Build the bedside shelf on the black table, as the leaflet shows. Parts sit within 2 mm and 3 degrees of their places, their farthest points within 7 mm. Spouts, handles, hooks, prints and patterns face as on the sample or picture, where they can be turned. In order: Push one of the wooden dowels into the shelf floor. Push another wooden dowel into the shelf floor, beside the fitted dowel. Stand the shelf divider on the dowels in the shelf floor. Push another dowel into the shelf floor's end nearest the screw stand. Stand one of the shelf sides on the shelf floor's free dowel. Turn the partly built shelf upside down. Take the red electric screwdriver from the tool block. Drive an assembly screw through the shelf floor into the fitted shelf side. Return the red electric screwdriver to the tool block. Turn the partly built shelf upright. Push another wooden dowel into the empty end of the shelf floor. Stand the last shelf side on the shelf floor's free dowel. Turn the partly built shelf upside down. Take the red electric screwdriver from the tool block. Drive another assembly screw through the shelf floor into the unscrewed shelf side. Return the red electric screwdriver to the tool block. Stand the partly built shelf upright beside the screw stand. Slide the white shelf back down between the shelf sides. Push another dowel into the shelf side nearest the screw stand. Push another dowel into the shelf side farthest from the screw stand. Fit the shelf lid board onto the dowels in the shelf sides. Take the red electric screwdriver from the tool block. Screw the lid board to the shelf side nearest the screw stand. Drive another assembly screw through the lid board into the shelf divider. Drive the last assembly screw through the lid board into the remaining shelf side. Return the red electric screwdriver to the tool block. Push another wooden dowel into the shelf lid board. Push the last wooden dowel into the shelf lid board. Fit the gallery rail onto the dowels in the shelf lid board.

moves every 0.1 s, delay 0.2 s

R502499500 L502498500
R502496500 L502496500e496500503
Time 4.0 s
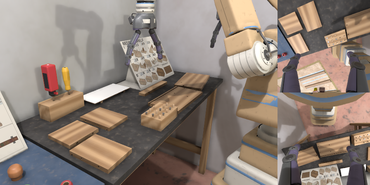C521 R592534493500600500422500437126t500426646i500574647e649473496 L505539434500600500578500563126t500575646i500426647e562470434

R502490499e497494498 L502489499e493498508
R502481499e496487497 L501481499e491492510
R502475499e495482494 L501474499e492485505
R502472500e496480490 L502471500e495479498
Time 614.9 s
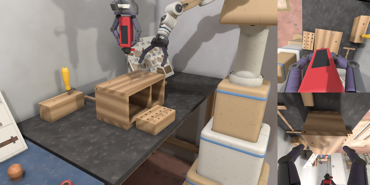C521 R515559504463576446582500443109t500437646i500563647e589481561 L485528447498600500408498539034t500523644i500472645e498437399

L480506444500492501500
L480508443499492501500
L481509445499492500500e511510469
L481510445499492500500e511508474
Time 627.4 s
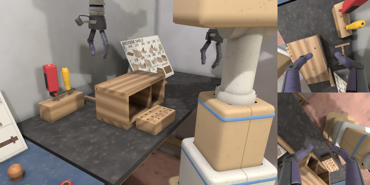C521 R580555482496600500538501407044t500465646i500526647e624462505 L465542467498600500432498573061t500539646i500461646e441451429

R501499498500500499500t500509500i500498500 L529501503
Rt500512496i500481492 L517500501
Rt500504500i500498500 L507499499
Rt500513495i500481492
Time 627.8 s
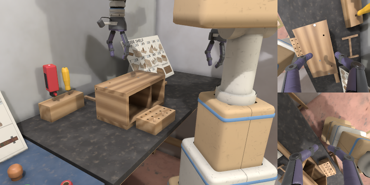C521 R582555480500600500538500408023t500479646i500518647e622462504 L480543469499600499432500573061t500539646i500461646e445452438

Rt500524488i500470481
Rt500498501i500507502
Rt500492504i500514506
Rt500491504i500515506
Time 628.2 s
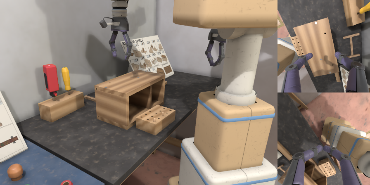C521 R581555480500600500538500408000t500491642i500502641e622462504 L481543469500600499432500573061t500539646i500461646e445452439

hold
Rt500499501i500503501 L501499500
hold
Rt500501500
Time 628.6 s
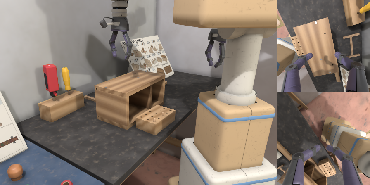C521 R581555480500600500538500408018t500482646i500517647e622462504 L481543469500600499432500573061t500539646i500461646e445452439

hold
hold
B500500502
B500501507
B500501515
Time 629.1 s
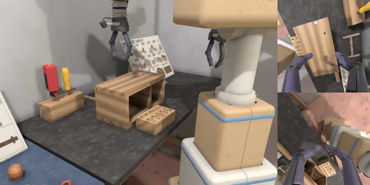C521 R581555480500600500538500408017t500483646i500517647e622462504 L481543469500600499431500573061t500539646i500461646e445452438

B500502524
B500502532
B499503539
B499504546
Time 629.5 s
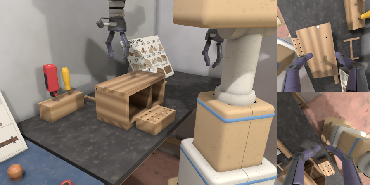C521 R576555480500600500545500411017t500483646i500517647e616462507 L476543461500600499426500567061t500539646i500461646e443452429

B499504553
B500504559
B499505566
R502499500 B499506570
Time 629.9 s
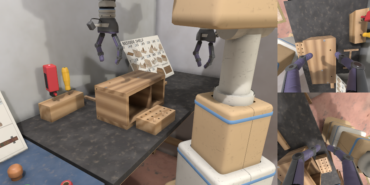C521 R566555478500600500557500418017t500483646i500517647e600462510 L470543445500600499417500556061t500539646i500461646e442452407

B499506574
B499506580
B499506582
B499506585
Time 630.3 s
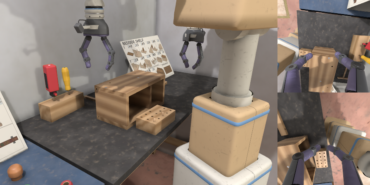C521 R551555472500600500573500432017t500483646i500517647e578462511 L464543420500600499407500537061t500539646i500461646e445452377

B499507586
B499507588
B499507585
B498506585
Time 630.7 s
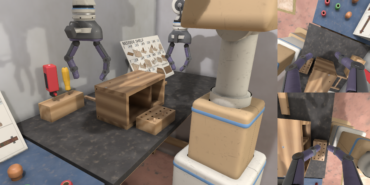C521 R536555462500600500588500453017t500483646i500517647e552462506 L465543390500600499401500513061t500539646i500461646e457452343

B498506582
B499506579
B500506577
B499506573
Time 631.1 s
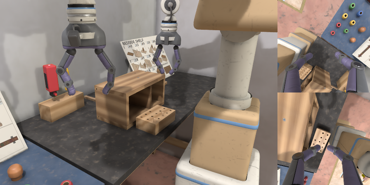C521 R524555448500600500597500475017t500483646i500517647e529462496 L473543361500600499401500489061t500539646i500461646e476452314

B499505566
B499505562
B499504555
B499504548
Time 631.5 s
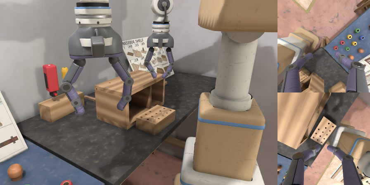C521 R517555435500600500600500495017t500483646i500517647e512462483 L484543339501600500405500469061t500539646i500461646e497452294

B500503541
B500502535
B500502526
B500501518
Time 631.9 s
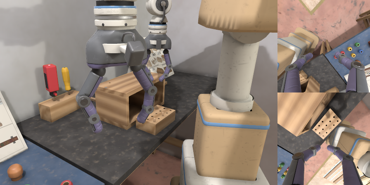C521 R514555427500600500600500508017t500483646i500517647e504462473 L493543327501600500410500457061t500539646i500461646e512452284

B500501510
hold
hold
hold
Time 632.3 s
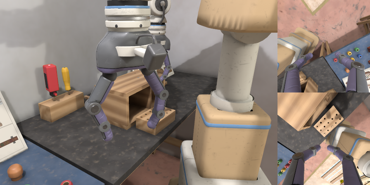C521 R513555424500600500599500511017t500483646i500517647e501462470 L496543324501600500411500454061t500539646i500461646e516452281

R501506501
R502514502
R502527503
R502537503
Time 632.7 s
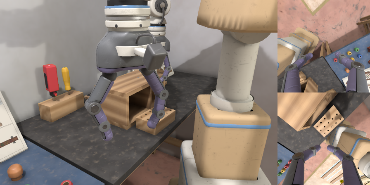C521 R513558424500600500599500511017t500483646i500517647e502464470 L496543324501600500411500454061t500539646i500461646e516452281

R502542503
R502541503500499501500
R502533503
R501522502
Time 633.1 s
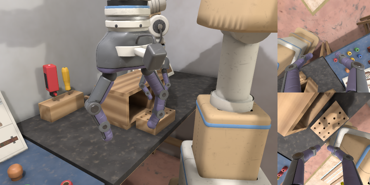C521 R514575425500600500599500512017t500483646i500517647e504476469 L496543324501600500411500454061t500539646i500461646e516452281

R501510501499500500500
hold
hold
R501503501
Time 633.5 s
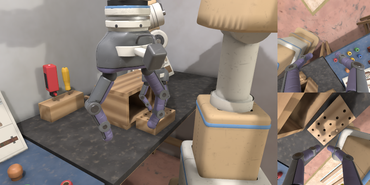C521 R514581426500600500599500512017t500483646i500517647e506480469 L496543324501600500411500454061t500539646i500461646e516452281

R501507501
R501513501
R501516500
R501517500
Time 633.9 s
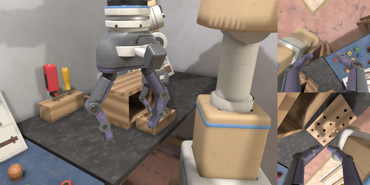C521 R514585426501600500599500512017t500483646i500517647e506482468 L496543324501600500411500454061t500539646i500461646e516452281

R501515500
R501510501e505511500
R501506501t500505500i500494500e505511502
R502503501
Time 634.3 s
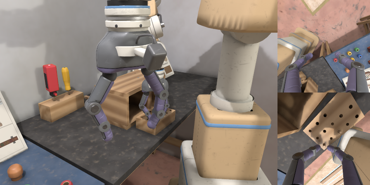C521 R514591425501600500599499512017t500483646i500517647e509487467 L496543324501600500411500454061t500539646i500461646e516452281

Rt500505500i500494500
Rt500503499i500495498
R501499501t500507498i500490496
Rt500501500i500499500
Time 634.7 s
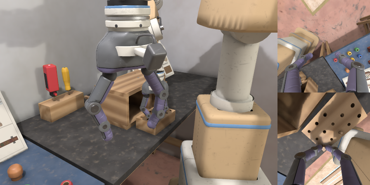C521 R514592425500600500599500512006t500488646i500511647e510489468 L496543324501600500411500454061t500539646i500461646e516452281

Ri500499500
R501498501t500504498i500493497
R501496501t500508496i500486494
R501493501i500488495
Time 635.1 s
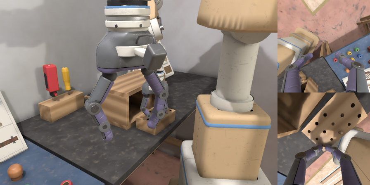C521 R514592425500600500599500512005t500489646i500510647e510489468 L496543324501600500411500454061t500539646i500461646e516452281

R500487502t500508496i500487494
R498481503t500509496i500486493
R494472506
R489465510500499500500i500485493
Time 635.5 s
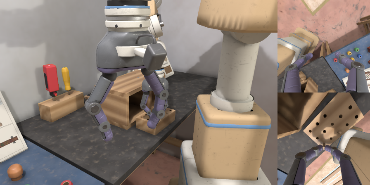C521 R513588426500600500599500512003t500490645i500509646e508486470 L496543324501600500411500454061t500539646i500461646e516452281

R483457515
R478453519
R475451522
R472452524
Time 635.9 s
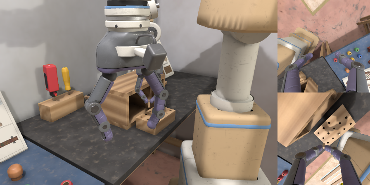C521 R506571431500600499599500513002t500490645i500509646e503474477 L496543324501600500411500454061t500539646i500461646e516452281

R469459527e497464524
R465468530
R460481534
R458493535
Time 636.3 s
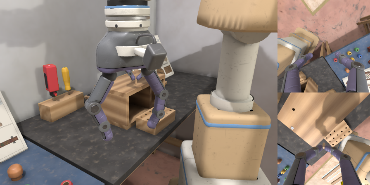C521 R491553444500600500599500513002t500490645i500509646e502459489 L496543324501600500411500454061t500539646i500461646e516452281

R458502535
R463507531
R472511525
R481512518
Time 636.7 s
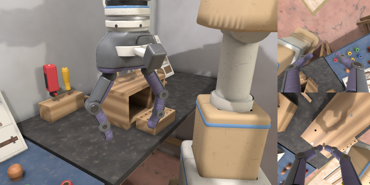C521 R475554456501600500599499513002t500490645i500509646e503458494 L496543324501600499411500454061t500539646i500461646e516452281

R491510510
R498506504
hold
R502500501
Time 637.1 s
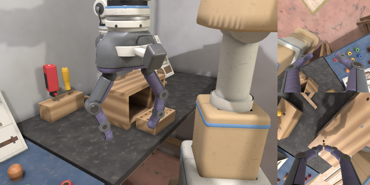C521 R469559460501600500599499513002t500490645i500509646e503461493 L496543324501600500411500454061t500539646i500461646e516452281

hold
hold
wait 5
R502500502499500501500
R502501502
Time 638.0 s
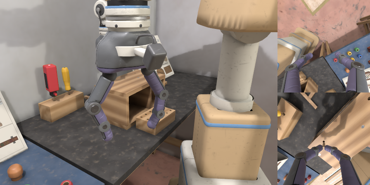C521 R470559460500600500599500513002t500490645i500509646e503461493 L496543324501600500411500454061t500539646i500461646e516452281

R501502502498500501500
R501503502497500502500
R502504502497500502500
R502505502498501501500
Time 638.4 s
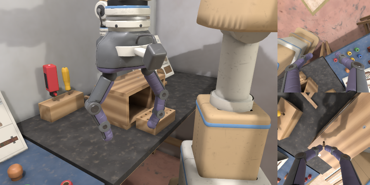C521 R469560461498600497599502513002t500490645i500509646e503462496 L496543324501600500411500454061t500539646i500461646e516452281

R501505501
R501504501499500500500
R502503501
R502502501
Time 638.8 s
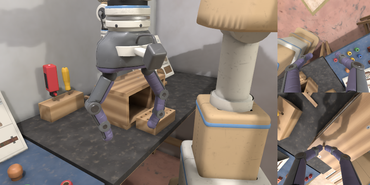C521 R469563461498600495599503512002t500490645i500509646e504463497 L496543324501600500411500454061t500539646i500461646e516452281

hold
hold
hold
Rt500507497i500489495
R501498502t500502499i500496499
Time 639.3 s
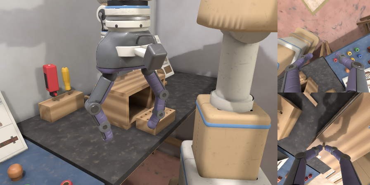C521 R470563461498600495599503513002t500490645i500509646e504464497 L496543324501600500411500454061t500539646i500461646e516452281

Rt500499500i500501500
R501498502t500497500i500503500
R501497502t500495500i500505500
R501497501501500500500t500493500i500507500
R501496500
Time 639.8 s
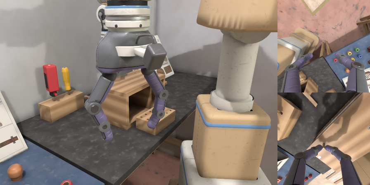C521 R469563461498600495599503513009t500487645i500512646e504464497 L496543324501600499411500454061t500539646i500461646e516452281

R501494500502500499500
R499491500503500499500
R497490501503500499500
R495492501
